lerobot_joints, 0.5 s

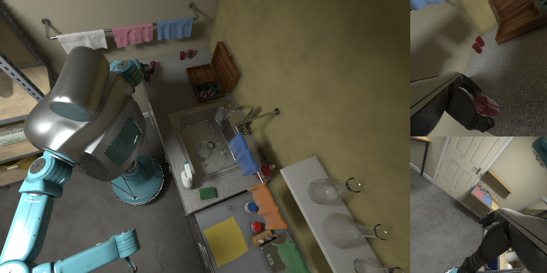R joints 115 67 -121 117 -78 115 12, 291 -402 332, 0 0 -100, -82 -58 0, 96, tips 15 -12 123, 21 106 124, 4 106 125. L joints -62 -1 55 100 26 -34 45, -133 595 56, 0 0 -100, 0 -100 0, 61, tips 16 -9 124, 21 -85 125, 4 -85 125. Torso joints 546. Base. Camera 470 -226 1278, -3 42 -91, 91 39 15
{"right_j1.pos": 114.8, "right_j2.pos": 67.2, "right_j3.pos": -120.5, "right_j4.pos": 116.8, "right_j5.pos": -78.0, "right_j6.pos": 114.8, "right_j7.pos": 12.3, "right_grip.pos": 100, "right_thumb_x.pos": 15.0, "right_thumb_y.pos": -12.0, "right_thumb_z.pos": 123.1, "right_index_x.pos": 21.2, "right_index_y.pos": 105.6, "right_index_z.pos": 124.3, "right_middle_x.pos": 4.1, "right_middle_y.pos": 106.3, "right_middle_z.pos": 125.3, "left_j1.pos": -62.1, "left_j2.pos": -0.7, "left_j3.pos": 55.5, "left_j4.pos": 100.0, "left_j5.pos": 25.9, "left_j6.pos": -34.4, "left_j7.pos": 44.9, "left_grip.pos": 63, "left_thumb_x.pos": 15.5, "left_thumb_y.pos": -8.6, "left_thumb_z.pos": 124.2, "left_index_x.pos": 21.1, "left_index_y.pos": -84.6, "left_index_z.pos": 125.5, "left_middle_x.pos": 4.1, "left_middle_y.pos": -84.5, "left_middle_z.pos": 125.2, "t1.pos": 545.6, "forward.pos": 0.0, "left.pos": 0.0, "turn_left.pos": 0.0}

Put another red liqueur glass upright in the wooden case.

{"right_j1.pos": 114.8, "right_j2.pos": 67.2, "right_j3.pos": -120.5, "right_j4.pos": 116.8, "right_j5.pos": -78.0, "right_j6.pos": 114.8, "right_j7.pos": 12.3, "right_grip.pos": 100, "right_thumb_x.pos": 15.0, "right_thumb_y.pos": -12.0, "right_thumb_z.pos": 123.1, "right_index_x.pos": 21.2, "right_index_y.pos": 105.6, "right_index_z.pos": 124.3, "right_middle_x.pos": 4.0, "right_middle_y.pos": 106.3, "right_middle_z.pos": 125.3, "left_j1.pos": -62.1, "left_j2.pos": -0.7, "left_j3.pos": 55.5, "left_j4.pos": 100.0, "left_j5.pos": 25.9, "left_j6.pos": -34.4, "left_j7.pos": 44.9, "left_grip.pos": 46, "left_thumb_x.pos": 14.6, "left_thumb_y.pos": -17.5, "left_thumb_z.pos": 124.3, "left_index_x.pos": 21.0, "left_index_y.pos": -75.3, "left_index_z.pos": 125.5, "left_middle_x.pos": 4.2, "left_middle_y.pos": -75.1, "left_middle_z.pos": 125.2, "t1.pos": 545.7, "forward.pos": -0.1, "left.pos": 0.1, "turn_left.pos": 0.0}
